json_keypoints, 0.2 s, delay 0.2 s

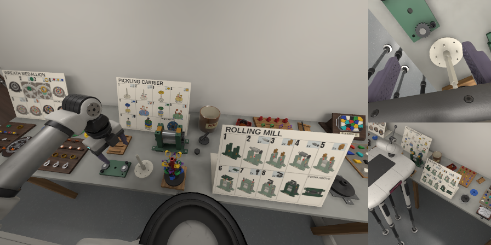R 467 318 1028, 0 0 -100, 95 -30 0, 84. Base. Head 9 46. Camera 250 12 1458, 69 10 -72, 15 -99 0
{"arm": {"points": [466.1, 317.6, 1148.1, 416.9, 333.8, 1028.0, 516.2, 302.6, 1028.2]}, "base": [0.0, 0.0, 0.000], "head": [0.149, 0.798]}

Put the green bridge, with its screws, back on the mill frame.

{"arm": {"points": [453.6, 362.3, 1115.7, 402.1, 363.1, 995.5, 506.2, 362.2, 996.0]}, "base": [0.0, -0.1, 0.000], "head": [0.147, 0.798]}
